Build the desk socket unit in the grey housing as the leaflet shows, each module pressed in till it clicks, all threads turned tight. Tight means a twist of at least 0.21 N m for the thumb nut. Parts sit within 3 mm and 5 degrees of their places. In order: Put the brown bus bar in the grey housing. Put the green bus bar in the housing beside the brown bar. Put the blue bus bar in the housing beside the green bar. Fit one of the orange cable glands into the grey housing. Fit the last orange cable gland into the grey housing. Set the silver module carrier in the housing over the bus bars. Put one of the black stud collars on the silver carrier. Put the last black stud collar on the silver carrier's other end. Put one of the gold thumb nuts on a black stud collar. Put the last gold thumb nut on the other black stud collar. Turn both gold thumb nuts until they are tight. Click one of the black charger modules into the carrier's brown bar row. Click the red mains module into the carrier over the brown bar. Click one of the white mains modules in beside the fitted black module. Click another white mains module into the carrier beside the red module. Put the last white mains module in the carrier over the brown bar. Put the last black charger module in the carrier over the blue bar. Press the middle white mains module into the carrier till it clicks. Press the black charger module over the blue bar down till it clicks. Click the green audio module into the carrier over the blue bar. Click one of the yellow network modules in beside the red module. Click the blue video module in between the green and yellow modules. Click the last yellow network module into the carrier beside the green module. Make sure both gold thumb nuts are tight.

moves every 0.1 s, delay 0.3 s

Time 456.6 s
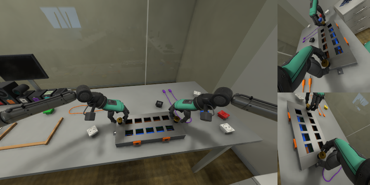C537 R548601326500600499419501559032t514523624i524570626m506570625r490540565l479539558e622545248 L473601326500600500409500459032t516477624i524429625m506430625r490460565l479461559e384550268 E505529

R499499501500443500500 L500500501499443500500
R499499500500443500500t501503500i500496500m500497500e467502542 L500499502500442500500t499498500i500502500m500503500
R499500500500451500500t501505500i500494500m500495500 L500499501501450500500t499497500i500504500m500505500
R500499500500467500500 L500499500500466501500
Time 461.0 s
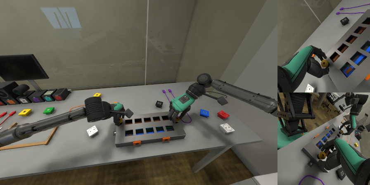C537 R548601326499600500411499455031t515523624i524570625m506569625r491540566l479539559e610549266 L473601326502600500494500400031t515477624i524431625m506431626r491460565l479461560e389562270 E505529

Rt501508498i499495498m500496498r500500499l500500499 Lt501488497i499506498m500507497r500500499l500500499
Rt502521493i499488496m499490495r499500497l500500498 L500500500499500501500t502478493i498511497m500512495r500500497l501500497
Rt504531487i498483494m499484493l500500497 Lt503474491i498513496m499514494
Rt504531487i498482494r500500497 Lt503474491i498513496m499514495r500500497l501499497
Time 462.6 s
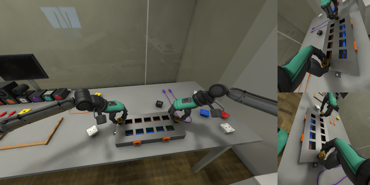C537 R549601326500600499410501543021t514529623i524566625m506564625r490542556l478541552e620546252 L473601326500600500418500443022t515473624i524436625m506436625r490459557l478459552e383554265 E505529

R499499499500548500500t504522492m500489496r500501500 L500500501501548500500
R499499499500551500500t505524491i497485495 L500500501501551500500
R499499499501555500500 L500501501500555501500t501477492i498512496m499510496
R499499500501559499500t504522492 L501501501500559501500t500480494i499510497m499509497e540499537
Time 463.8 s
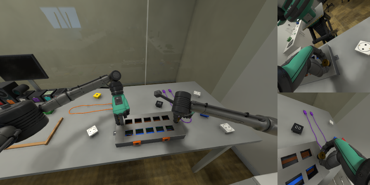C537 R548602326499600500570501571025t514527624i523567625m507565625r490543556l478542551e607553268 L473601326501600500473500596025t516474624i524433626m507435625r490457556l478458551e412556293 E505529

R501500499500447500500 L500500499499446500500m500497500
R501500499500440500500t500499500m500501500r500498503l500499501 L499499499499440499500r500502503l500500503
R501499499500440501500t500499501m500501500r500497504l501498505e523482463 L499499499500440499500r500502506l500501504
R500499500501445501500m500501500r500497504 L500499499500445499500r500501504l501502506
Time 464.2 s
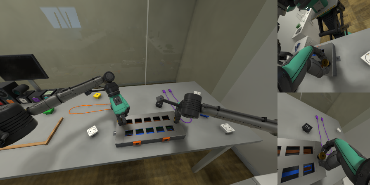C537 R548602326500600499537501593031t515524623i523571625m506569625r490543556l478542551e612551262 L473602326500600501437500578032t516477624i523430626m507431625r490457556l478458551e406555289 E505529

R501498500501451502500m500501500r500499505l500499503 L500499499500451499500r500500502
R501500500500454502500r500500504l500500502 L500500499500455499500r500500502l500500502
R501499501500455501500r500501503l500500502 L500500499500455499500l500500502
R500499502500454501500r500500502 L501500499500455499500r500500502
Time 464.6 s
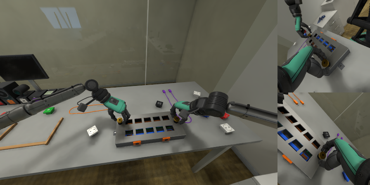C537 R548602326501600499458501591032t514523624i523571625m506570625r490540560l479540556e622545249 L473601326500600500400500508033t516477624i523430626m507429625r490459561l479460556e390555276 E505529

R500499501500453501500r500500502l500500502e490503520 L501499499500454499500r500500502l501501502
R500500501500450501500r500500502 L501499499499451500500e501513496
R500499500500448500500l501500501 L501499500499448500500i500499500r500500502e509526503
R499500500500444500500l501500501 L501500501500444500500
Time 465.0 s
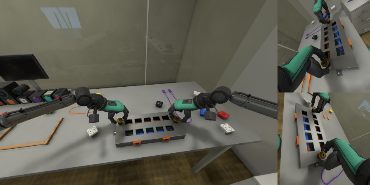C537 R549602326500600499412501548033t514523624i523571625m506570625r490540564l478539558e621545249 L473602326500600500415501448033t516477624i523430626m507429625r490459563l478460559e383551267 E505529

R499499501500442500500t501502500i500498500m500498500 L500499502500441500500t499499501i500503500m500502500
R499500500500449501500t501504500i500495500m500496500 L500499501500448500500t499496501i500506500m500505500
R499499500500462500500m500496500e476499526 L500500500500462500500i500506500
R500499500500489499500t500504500i500496500m500496500 L500500499500489501500t500497500i500501500m500502500
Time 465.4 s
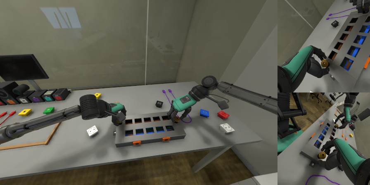C537 R549601326500600499403499475032t514523624i523570625m506570625r490540566l479539559e614547262 L473601326501600500473500404033t516477624i523429626m507429625r490459565l479461560e386559268 E505529

R500500500500515499500m500499499 L500500499500515501500t501490498i500505499m499504499l500500499
R501500499500539499500t501518495i499491497m499492497r500500498l500500498 L499500499500539501500t502478493i499511497m499510496r500500497l500500498e473477480
R501500499500553499500t504531488i498484495m499486494r500500497 L499500499500553501500t503468487i498516494m499515493l500500497
R501500499500557500500t505535484i498482493m499483493l501500497e531492459 L499499499501556500500t502472489i498513495m500514494
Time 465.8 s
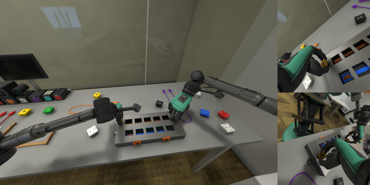C538 R548601326499600499419499442025t515527624i524567626m506567625r490540566l479539560e605548272 L473601325501600501510500400025t515474625i523434626m507433625r490459565l479461560e395567274 E505529

R500500500501554501500t505535484i497480493m499481492r500500497 L499499500501553500500t501474491r499500497l501499497
R500499500501550501500r500500497l501501498 L499499501501550499500t500476491i498512496m500513495
R500499500501547500500t504533485i497481493l500500498 L499499502500548499500t500480493i498510497m499510496r500500497l501499498
R500499500500545500500t503529488i498483494m501485494r500500497l500500498 L499499502500546499500t499485495i499507498m499508497r500499497l500500498e506499511
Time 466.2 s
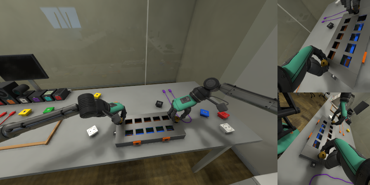C537 R549602326500600498400500509020t515530623i524565625m506566624r490540563l479539557e615547259 L473602325500600500444500417019t516470624i524437625m506435625r491459562l479461557e385558267 E505529

R500499500500545500500t502524491i498486496m502488496l500500498 L500499503501545500500t498489497i499505499m500506499l500500498
R499499500500545501500t503519494i497489497m502491497r500501497l500501498 L500500503501545500500t498491498i499504499m500505499r500499497l500500498
R499500500500545500500t503512497i497492498m501494498r500501497l500501498 L500500502500545500500t497491498i499504499l500499498
R499500500500549500500t503508498i497494498m500496498l500501498 L500500502500549500500t496492498i499503499m500503499r500499498
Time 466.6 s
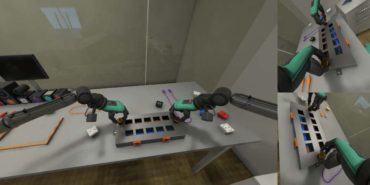C537 R549602326500600499426501568019t514530624i525565625m505564624r490540560l479540554e622544249 L473602325500600500405500469020t516471624i524437625m506435625r490459559l479460554e384555267 E505529

R499500500500553500500t503506499i498495499m501497499r500501498 L501500503500554500500t496494498i500502499m500502499
R499500500500558500500t503505499i498496499m501498499r499502499l500501499 L501500503500558500500t496495498r500499501l500500501e540500537
R500500501499561499500t503508498i498494499m501495499 L502500502500561500500t496494498m500503499r500500501
R500500501499555499500t501504499i499497499m500497499r500500501e468511544 L502500502500555500500t498497500i499502500m500502500
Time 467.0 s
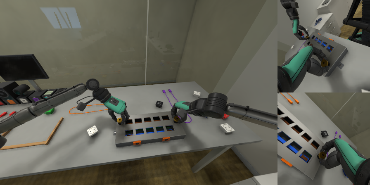C537 R548602326499600499484501599022t514529624i524565625m506566625r490541557l478541552e621545249 L473602326500600501406500534021t517472625i524437625m506435625r490458556l478459551e392559276 E505529

R500500500499544499500t499500500i501500500m499500500r501499500l500499500 L502500501500544500500t501500500i499500500m500501500r500500499l500500499e531493523
R500499499499527499500t499500500i501502500m499501500 L502499501500528500500t500501500m500499500
R500500499499512499500t500499500i500503500m499502500r500499500 L501499501500513500500t500501500i500499500m500498500
R500500499499496499500t500499500i500503500m500502500 L501499500499496500500t500502500i500499500m500497500e497493500
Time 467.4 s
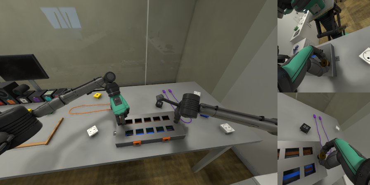C537 R548602326498600500557501582023t514527624i524565625m506566625r490542557l478542551e612550263 L473602326501600501457500590023t516473625i524435625m506434625r490458557l478459552e408558289 E505529

R500500499499481499500t500497500i500504500m500504500 L500499500499481500500t500503500i500498500m500496500e486494494
R501500500500465500500t500497500i500504500m500502500l501500501 L500499500500465500500t500503500i500497500
R501501499500450500500t501497500r500500502 L500500499500450500500i500497499
R501500498500441500500t501499500m501501500r500499504l501499505 L500499498500441499500i500499500l500500501
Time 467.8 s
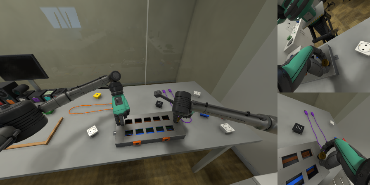C537 R548602326499600499566501576028t514526624i524568626m505568625r490541557l478541551e607551268 L473601326501600500467500594028t517475625i524433626m506432625r490458556l478459551e412556293 E505529

R501499498500439500500e525484460 L499499498500439499500t499501500i500499500r500501504l501502502
R501499499500443501500r500500506l500499503 L499499499500443499500l501501505
R501499501501449502500i500499500r500500504l500500502 L500499500500450498500t499500500r500503504
R501500501501454502500r500501503l500500502e504493492 L501499499500454498500t499500500r500501505l500500503
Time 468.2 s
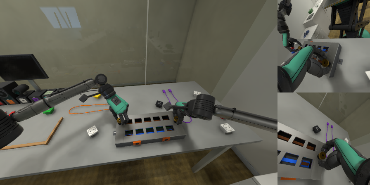C537 R548602326500600498501502600033t514523624i524571626m506570625r490540560l479540554e618548255 L473602326500600501414499550033t517477625i524430625m506429625r490458556l478459552e399556284 E505529

R501499502500456501500r500500502 L501499499500455499500l500500502
R501498501500456501500l500500502 L500499499499456499500r499499503l500500502
R500499501500455501500 L500500499499456499500r500500502
R500500501500452500500r500500501 L501500499500453499500r500500502l500500502e498508493
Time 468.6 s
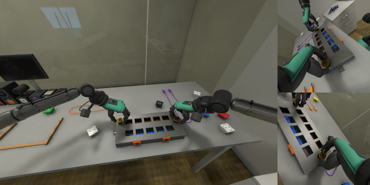C537 R548602326500600499436501577033t515523624i524571626m506571625r490540564l479540557e622543247 L473601326500600501402500482033t515478625i524429625m506429625r491460563l478460557e386553271 E505529

R499500501500449500500 L501500499500450500500e506523499
R499500500500446501500 L501499500500446500500
R499499500500442501500e469505541 L500499502499441500500
R499500500500445500500t500505500i500494500m500495500 L500499502500445500500t500494500i500505500m500505500
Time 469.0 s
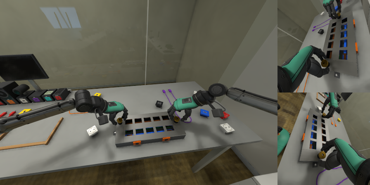C537 R549602326500600499402500522033t515523624i524570626m506571625r491540566l478540559e619544253 L473602325500600500432500426033t515478625i524429625m506429625r490460566l478460559e382552266 E505529

R500499501500456500500 L500499501500455500500
R500500500500471499500t500505500m500495500 L500500499500471501500t500494500i500505500m500505500
Rt501504499i499497499m500498499 L500500499500486501500t501490497i499504499m500505498r500500499
R501500500500496499500t502517495i498490497m499493497r500500498l501500499 Lt503476492i498510497m500511495r500500497l501500498
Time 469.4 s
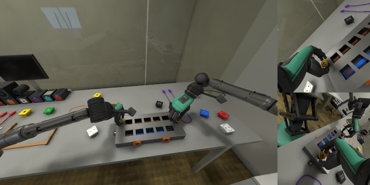C537 R548602326499600499414498449028t515525624i524567626m506569625r491540566l478540559e608547268 L473602326501600500501500400028t515475625i524432625m506432625r490460566l478460559e391563272 E505529

Rt503530488i497484494m499487494r500500497l501500497 Lt505464484i498517494m499517492
Rt504534485i497480493m499484493 Li498517494r500500497l501500497
Rt505535484i497478492m500483492r500500497 Lt505467486r500500497
R500499499500507500500t504527489i498482494m500488495r499500497l500500498 L500499500500506500500t505466485i497518494m500517493l501500498
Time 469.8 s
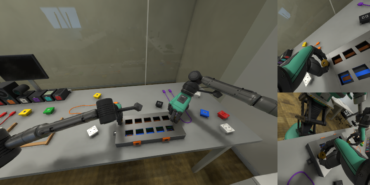C537 R548602327499600499425499434022t515529624i524566626m506565625r491540565l479540558e603548273 L473602326501600501520501402022t515471624i523435625m506434625r490460564l479460558e397568276 E505529

R500499499500519500500t504525491i498483495m500489496l500500498e514497488 L500499501500518500500t504470488i497515495m500515494r500500497l500500498
R501499499500534500500t503522492i499486496m500490496r500500497l500500498 L500499500500534500500t503474490i497512496m501512495l500500498
R501500499500549500500t503515495i499490497m500494498l500501498 L500500500500549501500t501481494i498507498m501508497r500500497l500500498
R501500499500556500500t503513496i499491497m500495498r500501497l500501498 L500500500500557501500t500485496i499506498m501506498r500499497l500499498
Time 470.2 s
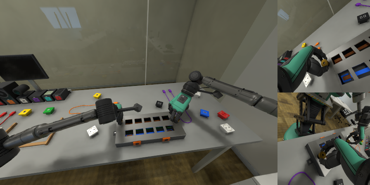C537 R548602326499600499421499439020t514530624i524566625m506564624r490540561l479540555e604548273 L473602326501600501514501401019t516470624i525437625m505435625r490460561l479460556e396567275 E505529

R501500499501556500500t504511497i498493498m500496499l500501498e529491460 L500500500501557500500t500488497i499504499m501505499l500499498e479473482
R501500499501553500500t504512497i498492498m500495498r500501498l500501498 L500500501501553499500t500490498i499504499m501504499l500499498
R501499499500550501500t505516495i498490497m500493497r500501499 L500500501500548499500t500489497m501505498r499499499
R500500499500547501500t505522493i498486496m499489496 L500500501500546499500t499487497i499505499l500499499
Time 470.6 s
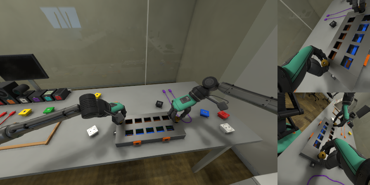C537 R549602326500600499400500501021t513530623i525565625m506565625r490540558l478541553e614547261 L473602326499600500449499414021t516471624i524436625m505435625r491459558l479460553e386559267 E505529

R500500499500545500500t505526491i498484495m499488495r499501499 L501500501500545499500t499486496m500506498r499498499
R500499499501544500500t505527490i497483495m499487495r499501499 L501500501500545500500t499483495i498507498m500506498
R499499499501545500500t506525491i497484495m500489496r500501499 L501500501500545500500t499484495
R499500500500548500500t506522492i497486495m500490496r500501499 L501500501500547500500i498506498
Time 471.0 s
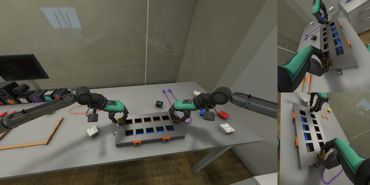C537 R549602326499600499424501565020t513530623i524566625m506564624r490541557l478542551e622543249 L473602326500600500406500465022t516472625i524436625m506435625r490458556l478459551e384555267 E505529

R499500500500552500500t506518494i498488496m500492497 L501500501501552500500t498485496
R499499500500556499500t505514496i498490497m500494498 L501501501501557500500t498483495i498508498m500507498e538502536
R499499501500560499500t505513496 L502501501500560501500t498481494i498509497m500508497
R499499501500558499500t502508498i499494499m500497499e468511545 L502500501500557501500t499488497i499505499m500505499e542494534
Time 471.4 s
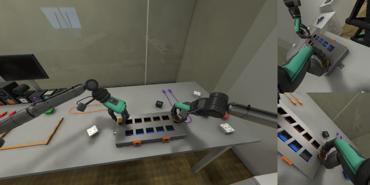C537 R548602326499600499478501598020t513530624i524565625m506564624r490543556l478542551e622544248 L473601326501600500404500529021t517472624i524435625m506435625r490457556l478458551e392559275 E505529

R499499501501547499500t500502500i500499500m500499500 L502500501500547501500t500498500i500501500m500501500e534491526
R499499500500532499500t499500500i500501500m500501500 L501500501500533501500t499501500i500499500m500499500e522487518
R500499500500517499500t501500500i500502500m500502500 L501500500500517502500t499502500i500499500m500498500
R500499500500501499500t501499500i500503500m500502500 L500501499500501501500t499503500i499499500m500497500
